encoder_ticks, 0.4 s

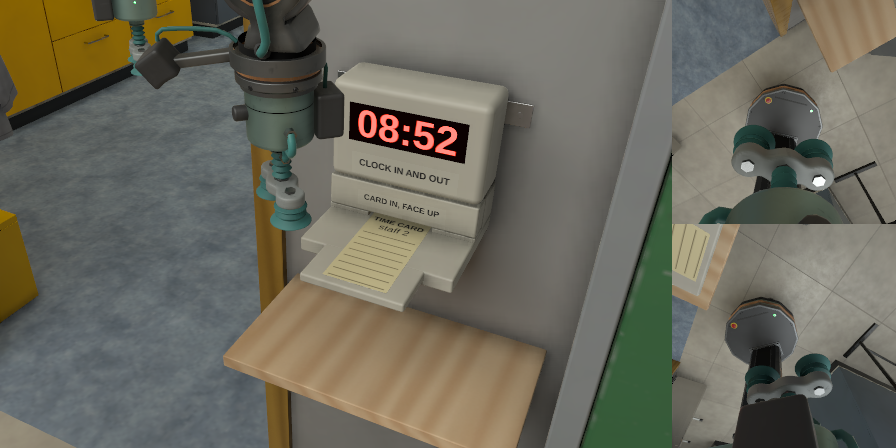R joints 148 26 39 98 66 -46 -32, 520 -269 382, 0 0 -100, 0 -100 0, 40. L joints 152 16 51 112 50 -48 2, 444 115 382, 0 0 -100, 0 -100 0, 40. Torso joints 732. Camera 404 -728 663, 28 80 -54, 94 -33 1
3727,2347,2493,3162,2796,1520,1689,40,3775,2228,2623,3324,2623,1503,2075,40,732

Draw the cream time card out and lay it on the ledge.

3688,2319,2505,3134,2775,1534,1711,40,3773,2228,2621,3322,2622,1503,2073,40,732
